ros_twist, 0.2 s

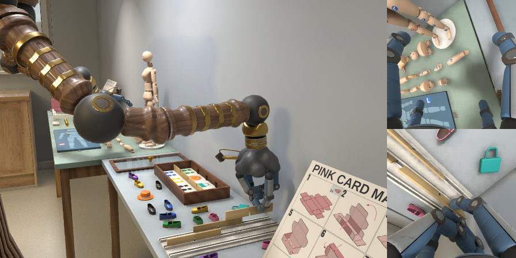R 761 -436 69, 10 0 -99, 99 8 10, 0, tips 0 35 114, 9 -1 177, 0 -8 139, -9 -1 177. L 447 466 181, 52 35 -78, 45 -89 -10, 195, tips 0 110 179, 110 0 179, 0 -110 179, -110 0 179. Base. Camera 278 -1301 500, 30 93 -21, 95 -31 0

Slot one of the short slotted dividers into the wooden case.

right_twist: {linear: {x: -0.028, y: 0.181, z: 0.019}, angular: {x: 0.00, y: 0.00, z: 0.00}}
right_gripper: {position: 0.000}
right_thumb: {thumb_x: 0.000, thumb_y: 0.000, thumb_z: 0.000}
right_index: {index_x: 0.000, index_y: 0.000, index_z: 0.000}
right_middle: {middle_x: 0.000, middle_y: 0.000, middle_z: 0.000}
right_ring: {ring_x: 0.000, ring_y: 0.000, ring_z: 0.000}
left_twist: {linear: {x: 0.000, y: 0.000, z: 0.000}, angular: {x: 0.00, y: 0.00, z: 0.00}}
left_gripper: {position: 0.195}
left_thumb: {thumb_x: 0.000, thumb_y: 0.000, thumb_z: 0.000}
left_index: {index_x: 0.000, index_y: 0.000, index_z: 0.000}
left_middle: {middle_x: 0.000, middle_y: 0.000, middle_z: 0.000}
left_ring: {ring_x: 0.000, ring_y: 0.000, ring_z: 0.000}
cmd_vel: {linear: {x: 0.000, y: 0.000}, angular: {z: 0.00}}
